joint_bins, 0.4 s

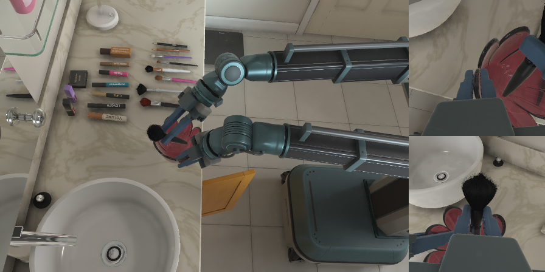R joints -9 150 150 33 -46 -35, 894 49 193, 63 49 -61, 54 -84 -11, 18. L joints -5 153 128 2 -61 32, 844 90 129, 48 -8 -88, 39 -87 29, 10. Torso joints 649. Camera 858 443 971, -8 -46 -89, -100 -2 10

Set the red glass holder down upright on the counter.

125 131 131 119 123 139 0 128 128 128 128 128 128 0 128
